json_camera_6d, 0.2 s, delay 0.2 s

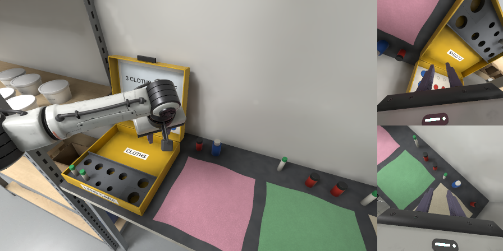R 538 189 383, -10 41 91, 97 -15 17, 44. L -104 40 610, -20 37 91, -92 26 -31, 37. Base. Head 3 41. Camera 551, 0 -75 -66
{"right": {"position": [0.538, 0.189, 0.383], "rotation": [-0.207, -0.898, 0.389, 0.974, -0.150, 0.172], "gripper": 0.044}, "left": {"position": [-0.104, 0.040, 0.610], "rotation": [0.346, 0.893, -0.289, -0.917, 0.257, -0.306], "gripper": 0.037}, "base": [0.000, 0.000, 0.000], "head": [0.051, 0.720]}

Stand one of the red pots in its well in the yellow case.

{"right": {"position": [0.538, 0.190, 0.383], "rotation": [-0.207, -0.898, 0.388, 0.973, -0.150, 0.173], "gripper": 0.044}, "left": {"position": [-0.014, 0.019, 0.630], "rotation": [0.130, 0.926, -0.355, -0.989, 0.095, -0.113], "gripper": 0.041}, "base": [0.000, 0.000, 0.000], "head": [0.050, 0.720]}
